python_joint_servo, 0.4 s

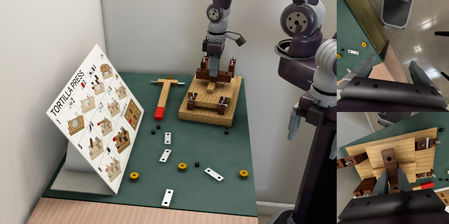R joints 81 15 36 117 -1 12 -17, 100 -462 989, 0 0 -100, 89 45 0, 29. L joints -31 11 33 104 0 32 31, 350 14 1056, 0 0 -100, 0 100 0, 94. Torso joints 822. Base. Camera 1078 224 1602, -60 -57 -56, -68 73 -1
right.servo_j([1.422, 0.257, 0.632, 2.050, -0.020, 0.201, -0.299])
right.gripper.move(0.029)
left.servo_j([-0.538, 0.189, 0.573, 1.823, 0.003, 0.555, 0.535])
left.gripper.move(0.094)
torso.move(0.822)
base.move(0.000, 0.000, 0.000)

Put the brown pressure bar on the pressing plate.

right.servo_j([1.413, 0.271, 0.639, 2.041, -0.023, 0.188, -0.287])
right.gripper.move(0.001)
left.servo_j([-0.539, 0.190, 0.573, 1.823, 0.002, 0.556, 0.537])
base.move(0.000, 0.000, 0.001)
